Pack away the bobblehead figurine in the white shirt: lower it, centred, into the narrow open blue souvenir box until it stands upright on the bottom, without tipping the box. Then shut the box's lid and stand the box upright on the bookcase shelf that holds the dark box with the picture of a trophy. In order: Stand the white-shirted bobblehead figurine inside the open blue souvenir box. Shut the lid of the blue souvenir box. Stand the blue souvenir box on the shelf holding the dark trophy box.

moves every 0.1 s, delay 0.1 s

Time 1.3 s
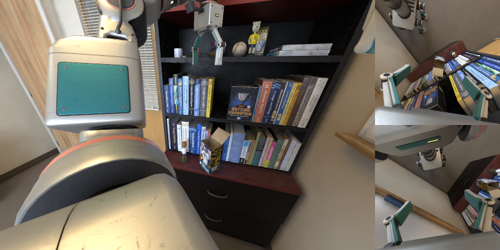C527 R560499273500600500452500588144e568472199 L521503394500600500452500588144e465478346

hold
L500503501500501500500
L499508502500503500500
L497518504500508501500
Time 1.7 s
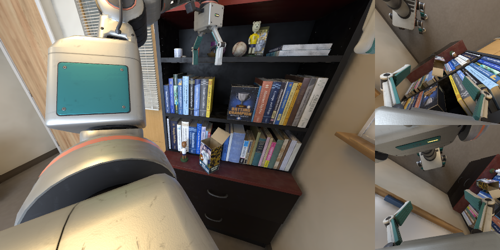C527 R560499273500600500452500588144e568472199 L521503394500600500452500588144e465478346

L495529506499512501495
L492543509499518502500
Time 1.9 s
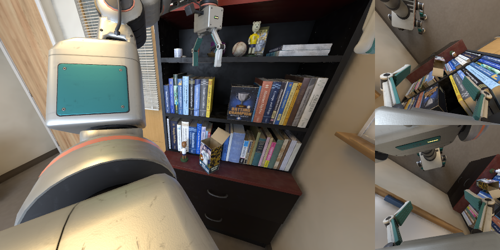C527 R560499273500600500452500588144e568472199 L520505395500600500454500589144e463479347

L490556512499523503492
L489566514499527503500
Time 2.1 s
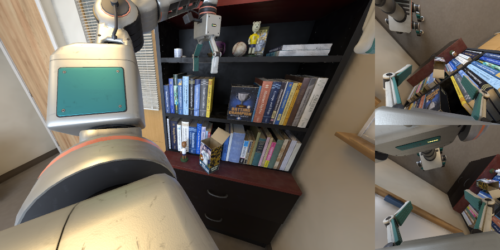C527 R560499273500600500452500588144e568472199 L519511396499600500462500593139e460482350

L488571516499530503492e470538531
L488573516499531503500e472541530
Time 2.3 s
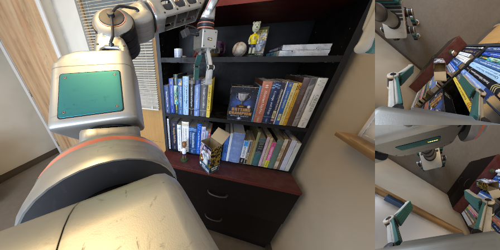C527 R560499273500600500452500588144e568472199 L517522399496600500477499597131e455487355

L488574516500531504492e475541527
L488574516500531504500e478541524
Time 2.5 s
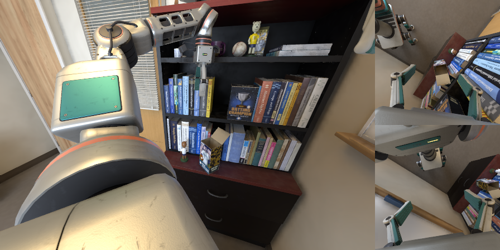C527 R560499273500600500452500588144e568472199 L515534401495600500494500600123e450494360

L488574516501531504492
L488574516501531503500
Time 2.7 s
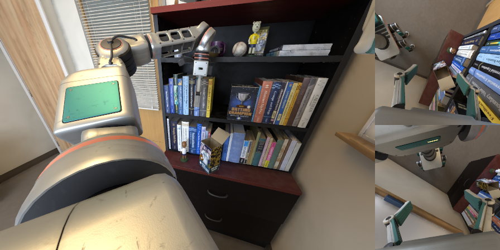C527 R560499273500600500452500588144e568472199 L513546404492600501512500599114e446500364

L488574516501531503492
L488574516502531503500
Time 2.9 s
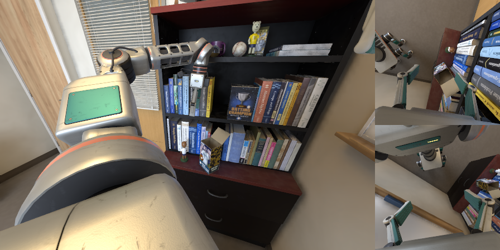C527 R560499273500600500452500588144e568472199 L511559407490599503530500595106e443507367

L488573516502531503492
L488573516502531503500e483547513
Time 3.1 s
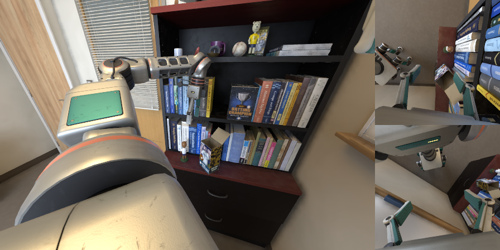C527 R560499273500600500452500588144e568472199 L509571409489599506547500588098e440513370

L488573517502531502493e483548511
L487572518503529502500
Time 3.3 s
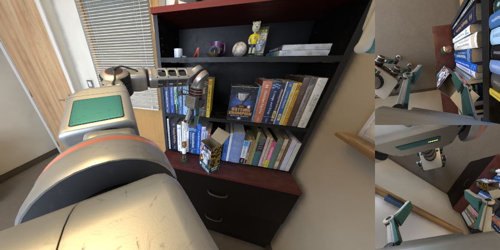C527 R560499273500600500452500588144e568472199 L507583412489599509562500579090e437520372

L487567521503527502492
L487557525503523502500
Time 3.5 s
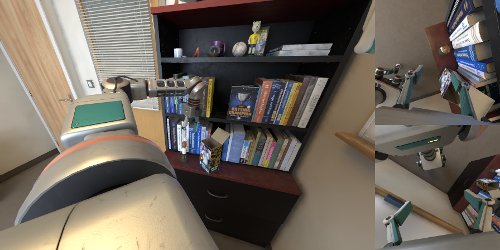C527 R560499273500600500452500588144e568472199 L505595415490599512574500567083e435529374

L487547530502518502500
L487535532502512501500
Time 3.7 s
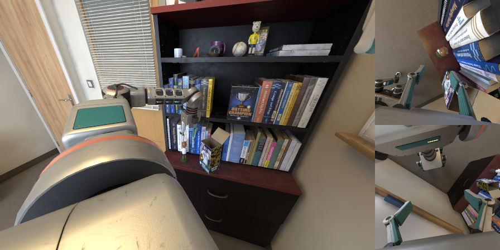C527 R560499273500600500452500588144e568472199 L503606419490598515583500555074e433535375

L487525532
L490515527501503500500
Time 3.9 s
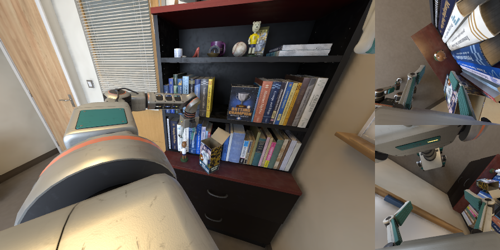C527 R560499273500600500452500588144e568472199 L501613424491598516588500548074e432538375

L493508520500501500497
L496503512
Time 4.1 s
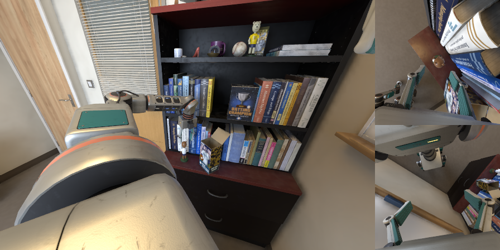C527 R560499273500600500452500588144e568472199 L499616429491598517589500546074e433540376

hold
hold
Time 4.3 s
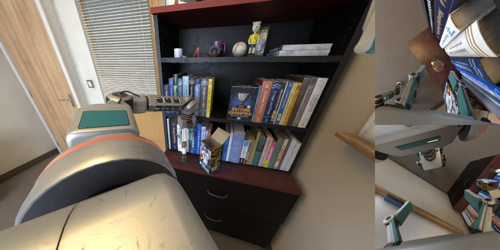C527 R560499273500600500452500588144e568472199 L498617432491598516589500545071e433541376

hold
hold
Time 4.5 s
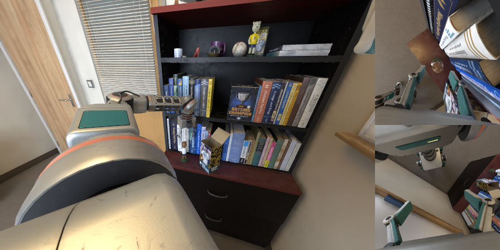C527 R560499273500600500452500588144e568472199 L498617432491598516589500545071e434541376

hold
L500504501
L500508502501500500500
L499515503
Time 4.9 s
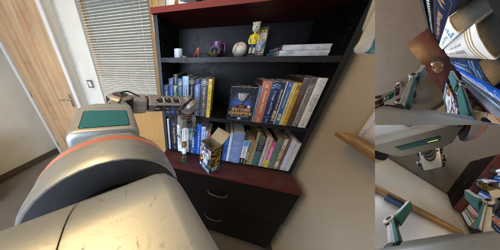C527 R560499273500600500452500588144e568472199 L498617432491598517589500545071e434541376

L499520504501501500487
L498523505
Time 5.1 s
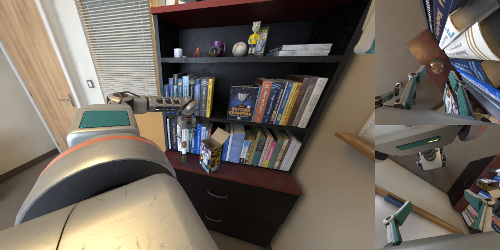C527 R560499273500600500452500588144e568472199 L498619433491598517589500546071e434542376

L498522504
L499517503
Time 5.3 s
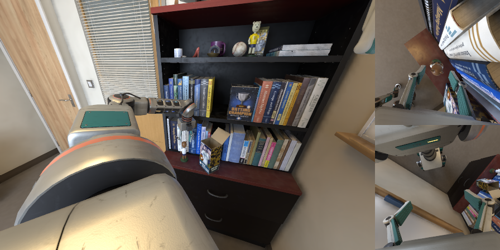C527 R560499273500600500452500588144e568472199 L497623434491598517589500545070e434543376

L500512502
hold
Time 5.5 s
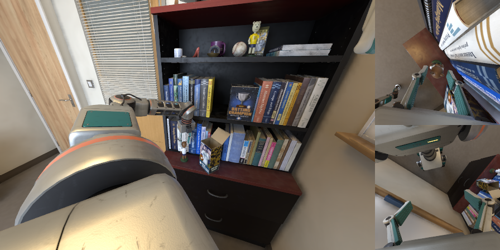C527 R560499273500600500452500588144e568472199 L497626434491598518589500545058e434544377

L500503501
hold
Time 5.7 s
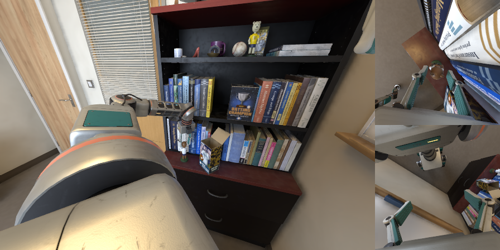C527 R560499273500600500452500588144e568472199 L497627434491598518589500545058e435543377

L500500500500500499474
L500500500
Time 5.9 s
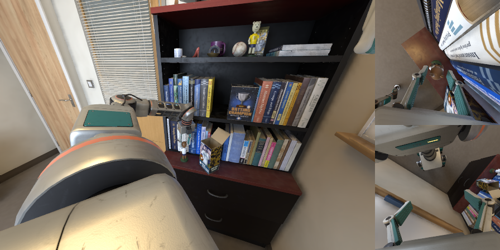C527 R560499273500600500452500588144e568472199 L497628434491598518589500545058e435544377

hold
hold
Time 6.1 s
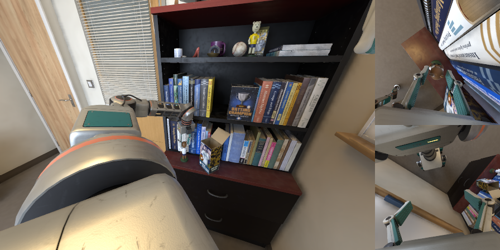C527 R560499273500600500452500588144e568472199 L497628434492598518589499545043e434544377

hold
hold
L500498500
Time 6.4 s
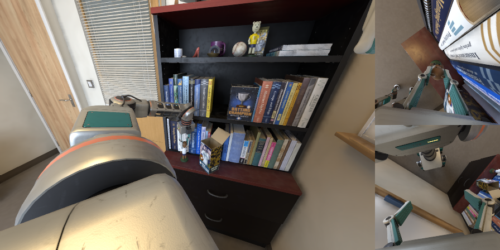C527 R560499273500600500452500588144e568472199 L497628434492598518589499545036e434545377

L500495500
L501489499500502500500
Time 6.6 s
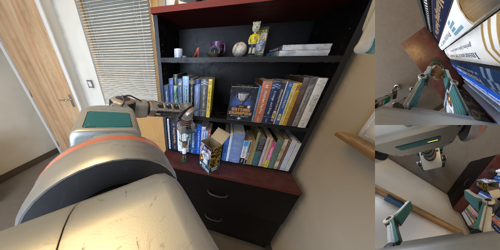C527 R560499273500600500452500588144e568472199 L497627434492598518589499545036e434545377

L502482498500505500500
L503473495500509500500e495491497
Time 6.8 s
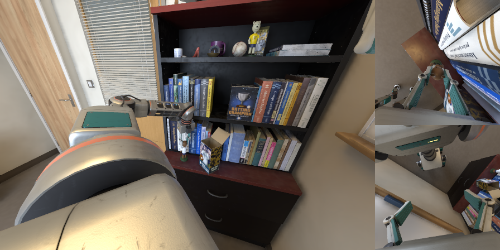C527 R560499273500600500452500588144e568472199 L497626434492598518590499544036e434545376

L505465493500514501500e495478495
L507457489500520501500e495467493
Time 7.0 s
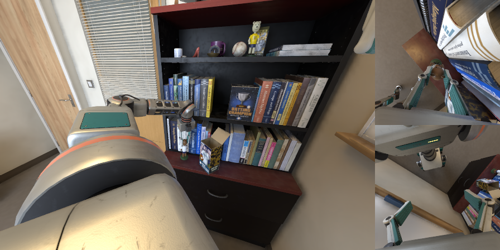C527 R560499273500600500452500588144e568472199 L498621434493598518592499539036e433544376

L508451486500526501500
L510446482500532500500
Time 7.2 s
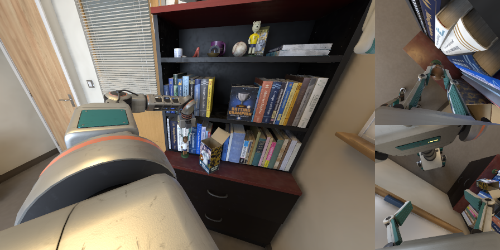C527 R560499273500600500452500588144e568472199 L499614432495598519596500528036e432539375

L511444480499537500500
L512442479499539500500
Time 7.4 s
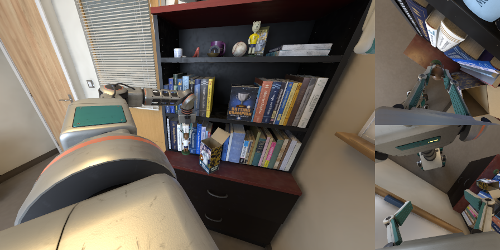C527 R560499273500600500452500588144e568472199 L501605429498598520600500509036e431533373

L514443479499541500500
L516444479500540500500
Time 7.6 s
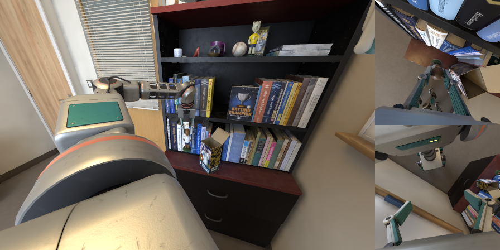C527 R560499273500600500452500588144e568472199 L503596425503598519599500486036e429527371

L519448480500539500500
L525454482500537501500
